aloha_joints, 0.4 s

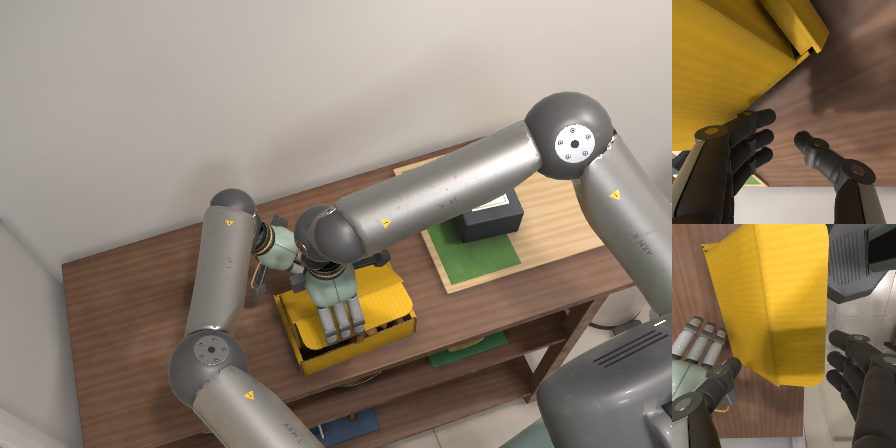R joints 128 -7 -118 89 -57 38 20, 487 97 216, 0 1 -100, -98 21 0, 89, tips 0 -54 145, 23 53 147, 0 53 147, -23 53 146. L joints 94 17 -111 57 -60 35 -9, 654 70 67, -9 -42 -90, 83 47 -30, 20, tips 0 20 145, 23 -17 147, 0 -18 147, -23 -18 147. Torso joints 713. Base. Camera 70 283 1226, 46 -23 -86, -54 -84 -6
[1.634, 0.297, -1.940, 1.002, -1.045, 0.610, -0.165, 0.16, 0.000, 0.020, 0.145, 0.023, -0.017, 0.147, 0.000, -0.018, 0.147, -0.023, -0.018, 0.147, 2.241, -0.126, -2.053, 1.546, -0.999, 0.668, 0.352, 0.71, 0.000, -0.054, 0.145, 0.023, 0.053, 0.147, 0.000, 0.053, 0.147, -0.023, 0.053, 0.146, 0.713, 0.000, 0.000, 0.000]

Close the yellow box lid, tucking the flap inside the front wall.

[1.634, 0.297, -1.939, 1.003, -1.045, 0.609, -0.165, 0.16, 0.000, 0.020, 0.145, 0.023, -0.018, 0.147, 0.000, -0.018, 0.147, -0.023, -0.018, 0.147, 2.184, -0.126, -2.072, 1.549, -0.979, 0.612, 0.360, 0.71, 0.000, -0.054, 0.145, 0.023, 0.053, 0.146, 0.000, 0.052, 0.146, -0.023, 0.053, 0.146, 0.713, 0.000, 0.000, 0.000]
